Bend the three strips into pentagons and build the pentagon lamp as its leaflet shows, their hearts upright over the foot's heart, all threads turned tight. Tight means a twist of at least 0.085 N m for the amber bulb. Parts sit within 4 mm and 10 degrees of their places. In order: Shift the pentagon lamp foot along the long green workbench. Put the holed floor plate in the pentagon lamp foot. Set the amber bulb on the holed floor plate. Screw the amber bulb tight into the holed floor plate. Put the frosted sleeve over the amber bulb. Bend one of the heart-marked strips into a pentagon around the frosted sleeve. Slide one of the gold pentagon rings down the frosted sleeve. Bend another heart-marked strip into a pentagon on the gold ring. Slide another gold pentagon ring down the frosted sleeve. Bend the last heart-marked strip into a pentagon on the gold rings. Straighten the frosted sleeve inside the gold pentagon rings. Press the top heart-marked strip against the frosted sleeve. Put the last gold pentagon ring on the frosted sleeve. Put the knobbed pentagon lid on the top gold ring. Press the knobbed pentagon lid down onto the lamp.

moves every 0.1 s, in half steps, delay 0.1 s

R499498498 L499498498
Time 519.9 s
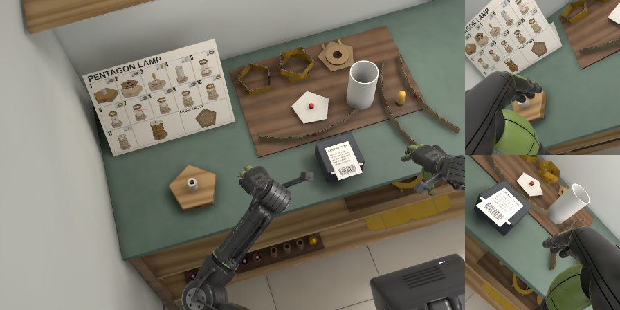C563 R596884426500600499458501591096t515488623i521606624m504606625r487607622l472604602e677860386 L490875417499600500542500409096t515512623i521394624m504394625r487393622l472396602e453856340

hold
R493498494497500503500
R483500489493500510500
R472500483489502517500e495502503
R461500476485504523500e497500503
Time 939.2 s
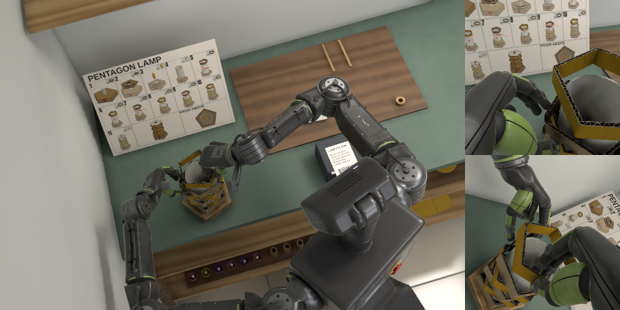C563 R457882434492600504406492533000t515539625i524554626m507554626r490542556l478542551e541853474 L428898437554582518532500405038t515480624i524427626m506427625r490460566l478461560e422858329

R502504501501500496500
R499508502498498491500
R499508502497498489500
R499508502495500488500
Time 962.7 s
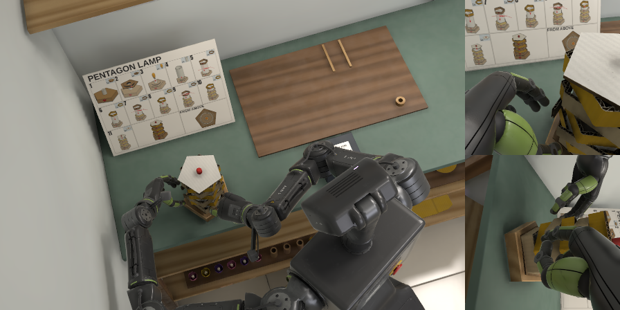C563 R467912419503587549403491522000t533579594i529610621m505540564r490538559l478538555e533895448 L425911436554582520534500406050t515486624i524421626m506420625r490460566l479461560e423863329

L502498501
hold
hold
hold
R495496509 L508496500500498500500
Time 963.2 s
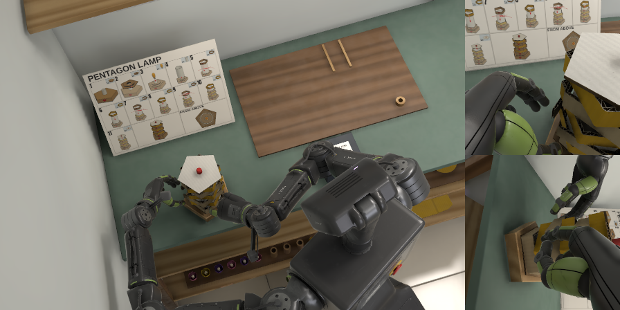C563 R467912419503587549403491522000t533579594i529610621m505540564r490538559l478538555e533895448 L425911436554582520534500406050t515486624i524421626m506420625r490460566l479461560e423863329

R491496516 L515496500500496500500
R491498516 L515498500
R495498511e500490508 L512498501499498502500t500498500i500501500
R497498510 L510496503499496502500t501493500i500503500m500503500l500500499
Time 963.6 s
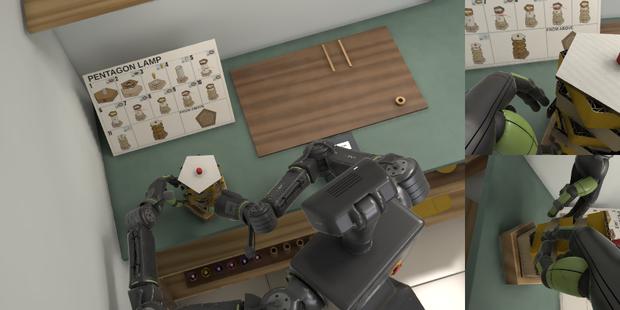C563 R464911422503587549403491522000t533579594i529610621m505540564r490538559l478538555e534894449 L427911436553582521537500407049t515485624i524421626m506420625r490460566l479461560e423862328

R500498508 L508496500500494500500t500494500i500505500m500505500l501500500
R499498504 L507498498500494500500t500496500m500505500
R499498502 L507496498500494500500t500497499m500502499
L506498500500492500500t500497500i500504500m500504500
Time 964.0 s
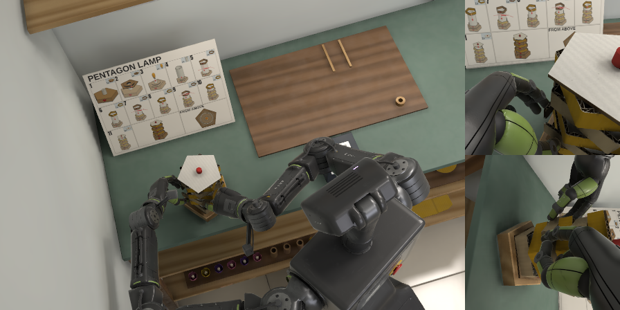C563 R464912423503587549403491522000t533579594i529610621m505540564r490538559l478538555e534893450 L428911436552582523540500408039t515480624i524426626m506425625r490460566l479461560e422861327

L506498500500492500500t500497500m500502500
R502498501 L506498500500494500500i500505500m500504501
L506496500500494500500t500496500i500506500m500505500
L507498498500492500500i500506500m500505500
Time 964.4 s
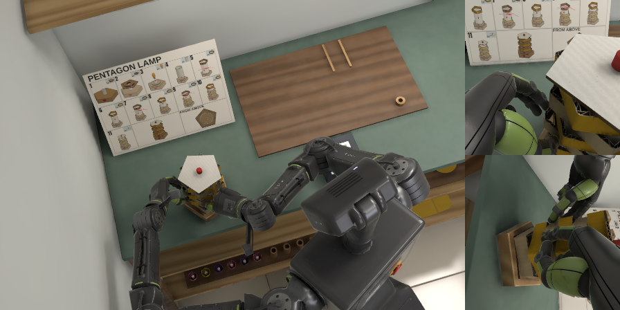C563 R463912423503587549403491522000t533579594i529610621m505540564r490538559l478538555e534893450 L429911436551582526545500411032t515477624i524431626m506430626r490460566l479461560e422860326

L505498497500494500500t500496500m500505500
R506498495 Lt500501500m500501500
R512498489 Lt500498499i500502499m500501499
R516498482 L498498499i500500499m500500499
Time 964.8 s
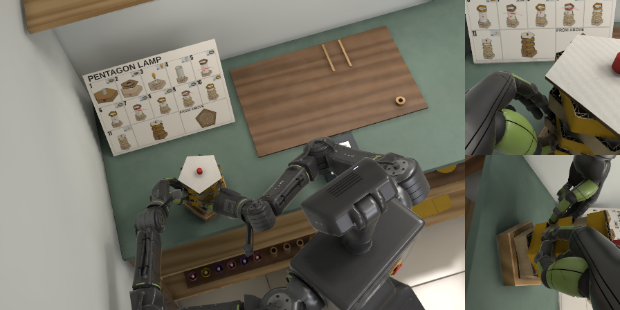C563 R465912421503587549403491522000t533579594i529610621m505540564r490538559l478538555e534893449 L429911436550582527548500412024t515474624i524436625m506433625r490460566l479461560e422860326

R517498478 L490498497t500501500i500497500m500498500
R513498483500502500500 L481498492t500503501i500495501m500497501
R509498490 L474496490
R506498495 L483498495i500497500
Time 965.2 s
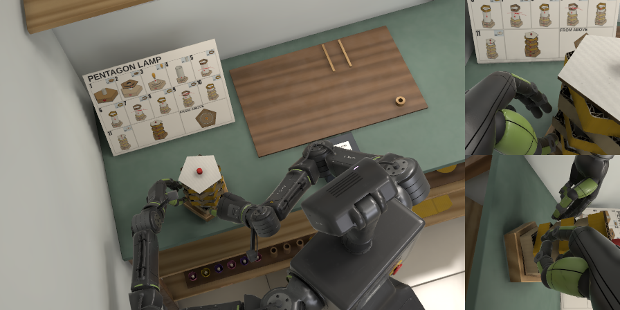C563 R467912418503587549403491523000t533579594i529610621m505540564r490538559l478538555e533894448 L425911435551582527548500412030t515476624i524432626m506431625r490460566l479461560e422860325

L496498499m500499500
hold
hold
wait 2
R502520501507498496500
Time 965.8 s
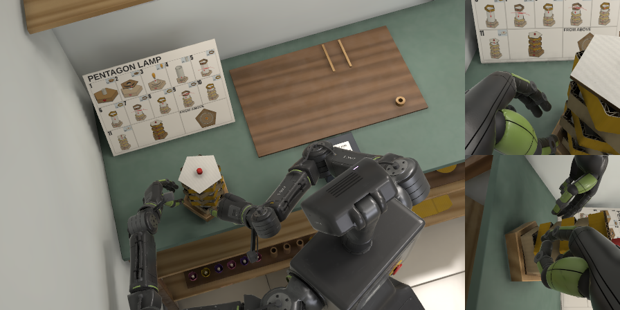C563 R467912418503587549403491523000t533579594i529610621m505540564r490538559l478538555e533895447 L424911434551582527547500412031t515476625i524430626m506430625r490460566l479461560e422861325

R500542500515498492500
R498548499515498492500
R498540501512498493500
R497528510
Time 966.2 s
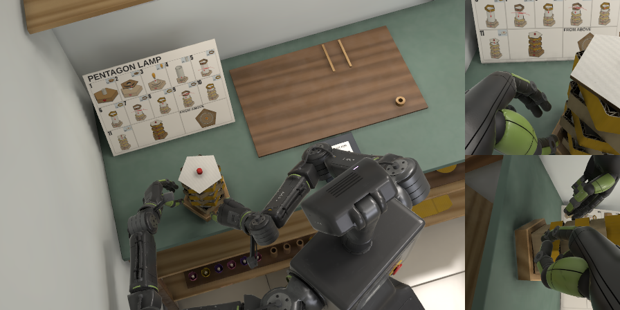C563 R466921419507581558402494520000t533579594i529610621m505540564r490538559l478538555e533896445 L424911434551582527548500412031t515476625i524430626m506430625r490460566l479461560e422861325

R494514515502498499500
R494504515
R495498509
R498498506
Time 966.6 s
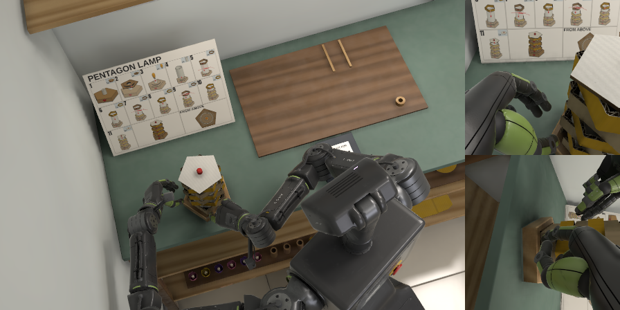C563 R465923421508580559402495519000t533579594i529610621m505540564r490538559l478538555e533896446 L424911435551582527548500412031t515476625i524430626m506430625r490460566l479461560e422861325

R499498504
R501498504
R501496504
hold
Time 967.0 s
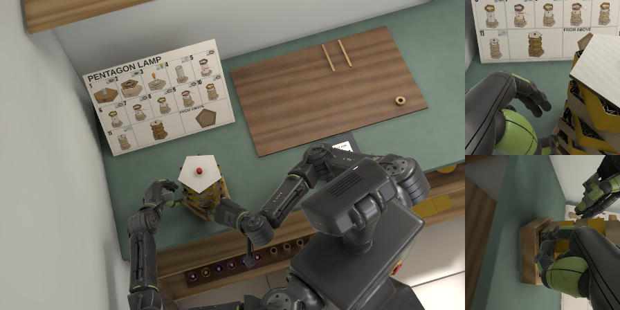C563 R464923422508580559402495519000t533579594i529610621m505540564r490538559l478538555e534896447 L424911434551582527547500412031t515476625i524430626m506430625r490460566l479461560e422861325

hold
R506498495
R509498490
R513498483e495500494
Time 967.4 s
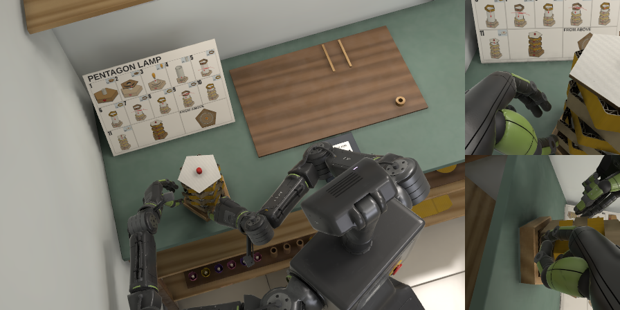C563 R464923422507580559402495519000t533579594i529610621m505540564r490538559l478538555e534896447 L424911434551582527548500412031t515476625i524430625m506430625r490460566l479461560e422861325

R514498481e495500494
R510498488e497500495
hold
R504498499
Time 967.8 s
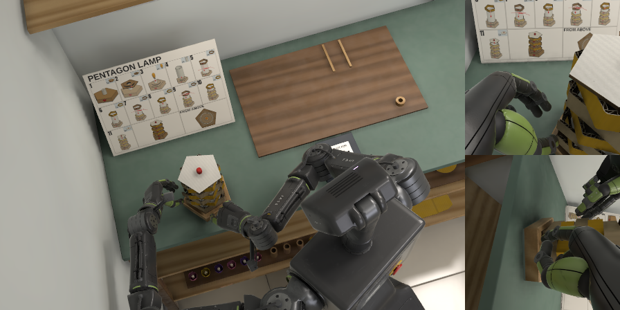C563 R466923419507580559402495519000t533579594i529610621m505540564r490538559l478538555e533896446 L424911434551582527548500412031t515476625i524430626m506430625r490460566l479461560e422861325

hold
R506498502499498502500
R520496504492490506500
R535492508485478510500
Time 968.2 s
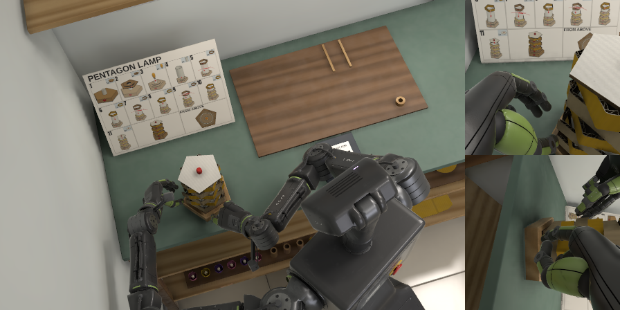C563 R468923419504582557402493516000t533579594i529610621m505540564r490538559l478538555e536896448 L424911434551582527548500412031t515476625i524430625m506430625r490460566l479461560e422861325

R544488519482472511500
R545488530480472511500
R544488540480472511500
R542488550480472511500e614466571
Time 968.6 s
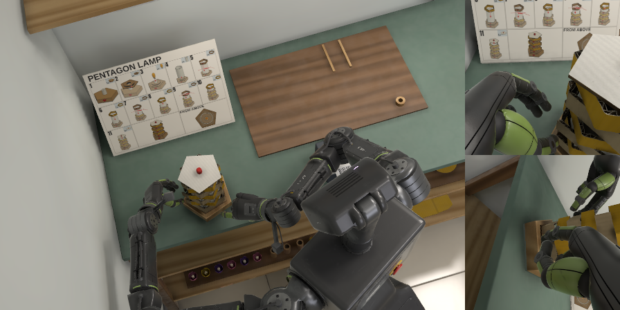C563 R476921424486589544401486497000t533579594i529610621m505540564r490538559l478538555e556895462 L424911435551582527547500412031t515476625i524430626m506430625r490460566l479461560e422861325

R535490556479474508500e618454566 L502498499500498500500
R529490563479472508500e617442555
R522490565477472508500
R518490568477472506500
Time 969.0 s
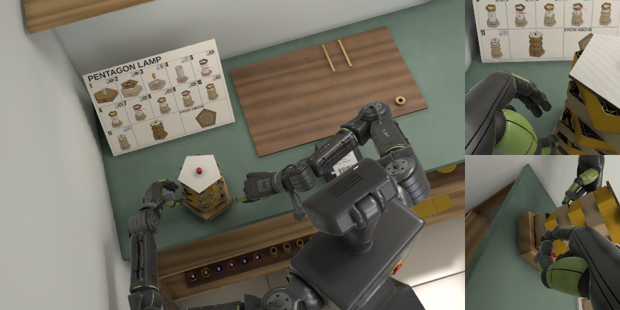C563 R482919436473593525405478479000t533579594i529610621m505540564r490538559l478538555e580883474 L424911434550582528548500412031t515476625i524430626m506430625r490460566l479461560e422861324

R508488571477472506500
R499490566476474505500
R492490556480480504500e512426522
R489492543484484504500
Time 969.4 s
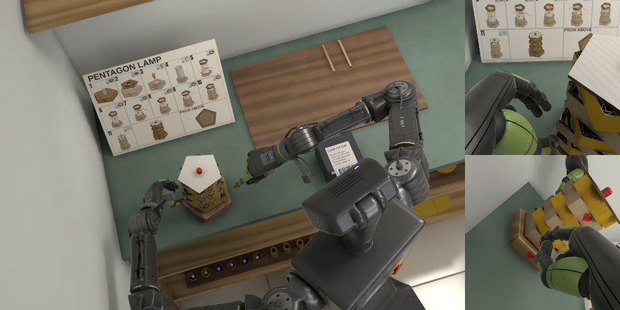C563 R482918450467594504411470466000t533579594i529610621m505540564r490538559l478538555e590867480 L424911435550582528548500412031t515476625i524430626m506430625r490460566l479461560e422861325

R490496533487486500500
R488498534487488500500e486488504
R482500532485486500500
R477502529481482501500
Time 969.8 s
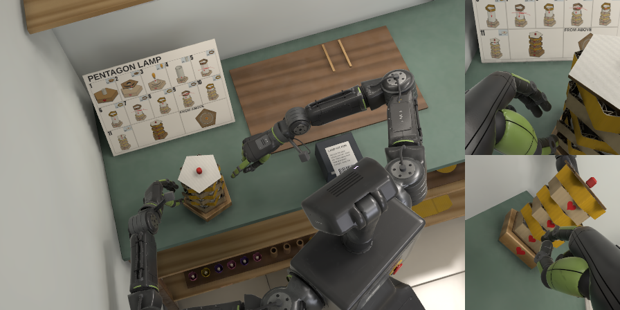C563 R479918457467594491415466460000t533579594i529610621m505540564r490538559l478538555e587863481 L424911435550582528548500412031t515476625i524430626m506430625r490460566l479461560e422860325

R482498520485484502500
R492496506493492502500
R501496498
hold
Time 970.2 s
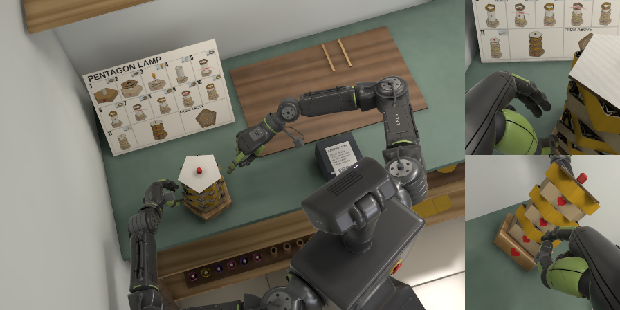C563 R476917459467593482418463457000t533579594i529610621m505540564r490538559l478538555e585868480 L424911435550582528548500412031t515476625i524430625m506430625r490460566l479461560e422860324

R502498499500500500500
hold
L502498501
L510498503
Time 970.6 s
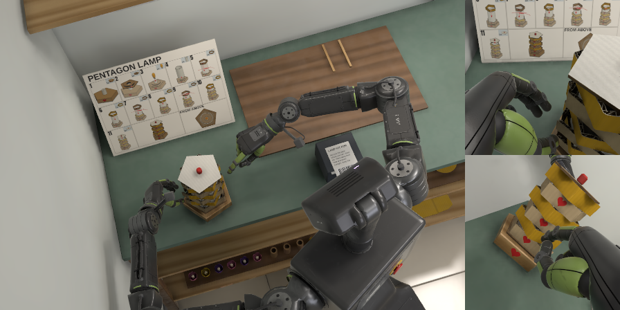C563 R476917459467593482418463457000t533579594i529610621m505540564r490538559l478538555e585868480 L424911435550582528548500412031t515476625i524430626m506430625r490460566l479461560e422860325

L518498503499498502500
L520498504
L516498503
L512498501
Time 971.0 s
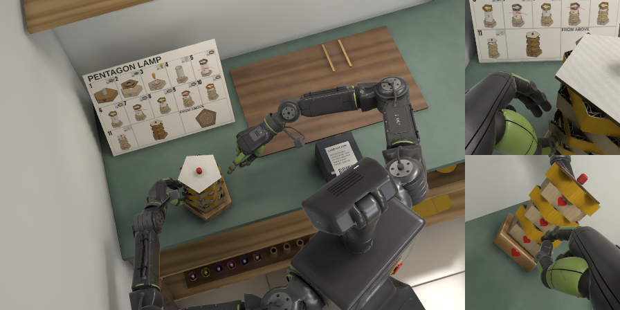C563 R476917459467593482418463457000t533579594i529610621m505540564r490538559l478538555e585868480 L427911436549582528549500413031t515476625i524430626m506430625r490460566l479461560e422860325

L508498500t500498500i500501500m500501500
L506498502t500493499i500503499m500503499r500500499l500500499
L506496502t500498500i500501500m500501500r500500501l499500500
L504496499t500494498i500503499m500503499r500500499l500500499
